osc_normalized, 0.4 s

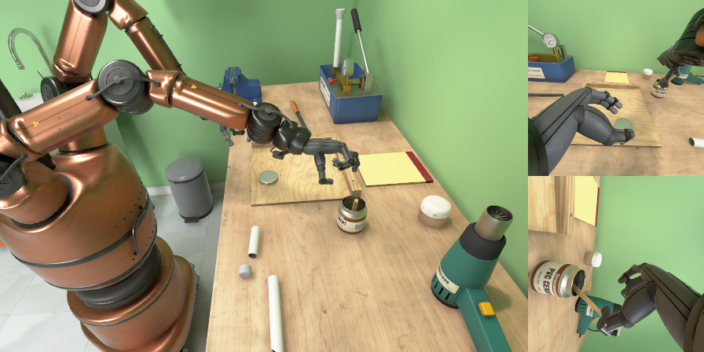R 773 -172 148, 39 -64 -66, 92 34 21, 32, tips 13 9 91, 13 70 92, 5 36 62, -8 34 55. L 530 37 142, 29 -73 -61, -93 -37 0, 39, tips 12 -13 105, 20 -65 106, 5 -65 106, -9 -34 55. Camera 612 -668 573, -3 78 -63, 100 -3 -7

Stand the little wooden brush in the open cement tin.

[-0.143, 0.232, 0.103, 0.000, 0.000, 0.000, 0.20, 0.000, 0.000, 0.000, 0.000, 0.000, 0.000, 0.000, 0.000, 0.000, 0.000, 0.000, 0.000, 0.000, 0.000, 0.000, 0.000, 0.000, 0.000, 0.03, 0.000, 0.000, 0.000, 0.000, 0.000, 0.000, 0.000, 0.000, 0.000, 0.000, 0.000, 0.000]
